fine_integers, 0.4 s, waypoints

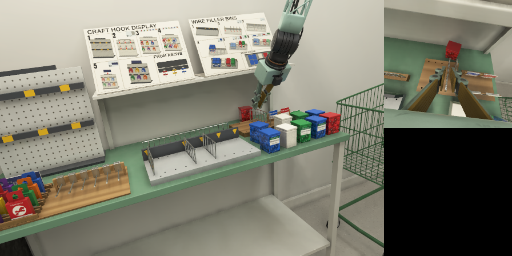R 806 343 133, 57 1 -82, 1 -100 -1, 16. Base. Camera -180 981 425, 91 -26 -32, -31 -94 -12
80625,34313,13269,-29896,-149,-9366,1600,0,0,0

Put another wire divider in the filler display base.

80749,34251,12610,-29966,-142,-9433,1600,47,4,-2
